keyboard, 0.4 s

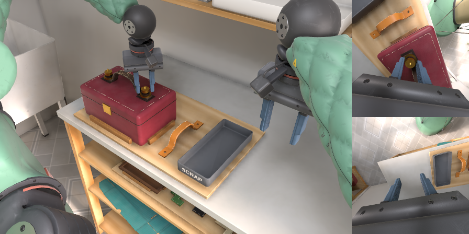R 192 396 451, 0 100 0, -77 0 64, 50. L -100 537 815, 0 100 0, -99 0 -17, 32. Camera 708, -1 63 78, 100 1 0

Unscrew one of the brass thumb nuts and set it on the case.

L> e24
